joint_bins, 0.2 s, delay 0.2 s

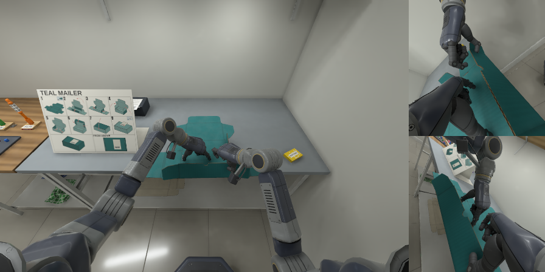R joints 15 16 -25 107 28 -76 -29, 491 -73 853, 21 9 -97, 71 67 21, 35, tips 15 11 108, 16 78 107, 6 44 75, -10 40 67, -21 39 60. L joints 13 45 -37 67 58 -83 -65, 542 35 813, 9 -1 -100, -4 100 -1, 73, tips 16 14 121, 17 -104 124, 6 -44 74, -10 -40 66, -22 -39 60. Torso joints 531. Base. Camera 110 1 1396, 71 0 -71, 1 -100 0

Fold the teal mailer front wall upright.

132 116 129 139 132 127 114 79 128 129 128 128 128 128 128 128 128 128 128 128 128 128 128 128 128 128 128 128 128 128 155 128 128 128 128 128 128 128 128 128 128 128 128 128 128 128 128 128 128 128
